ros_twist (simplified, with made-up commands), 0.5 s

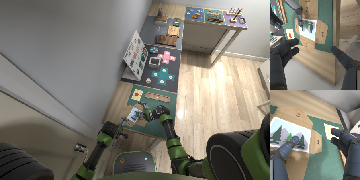R 479 -71 57, 67 53 -52, 73 -36 58, 73, tips 0 -46 145, 12 44 147, -12 44 147. L 357 54 81, 56 -39 -73, -60 42 -68, 72, tips 0 45 145, 12 -44 147, -12 -44 147. Base. Camera 100 -6 955, 53 -4 -85, -8 -100 0

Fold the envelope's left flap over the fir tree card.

right_twist: {linear: {x: 0.000, y: 0.000, z: -0.028}, angular: {x: -0.01, y: -0.01, z: 0.01}}
right_gripper: {position: 0.073}
right_thumb: {thumb_x: 0.000, thumb_y: 0.000, thumb_z: 0.000}
right_index: {index_x: 0.000, index_y: 0.000, index_z: 0.000}
right_middle: {middle_x: 0.000, middle_y: 0.000, middle_z: 0.000}
left_twist: {linear: {x: 0.055, y: -0.042, z: -0.066}, angular: {x: 0.00, y: 0.00, z: 0.00}}
left_gripper: {position: 0.073}
left_thumb: {thumb_x: 0.000, thumb_y: 0.000, thumb_z: 0.000}
left_index: {index_x: 0.000, index_y: 0.000, index_z: 0.000}
left_middle: {middle_x: 0.000, middle_y: 0.000, middle_z: 0.000}
cmd_vel: {linear: {x: 0.000, y: 0.000}, angular: {z: 0.000}}
